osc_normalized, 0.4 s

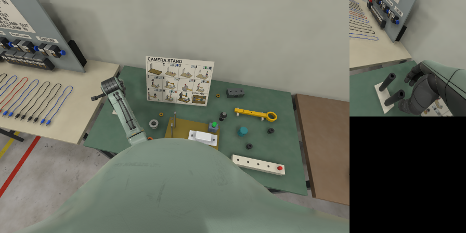R 664 281 183, 0 0 -100, 97 24 0, 51, tips 19 21 149, 30 91 150, 8 91 150, -13 48 80. Base. Camera 95 -4 942, 49 -3 -87, -6 -100 0

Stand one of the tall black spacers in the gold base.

[-0.006, 0.001, -0.214, -0.002, -0.011, -0.014, 0.42, 0.001, 0.040, 0.000, 0.000, -0.056, 0.000, 0.000, -0.045, 0.000, 0.000, 0.000, 0.000, 0.000, 0.000, 0.000]
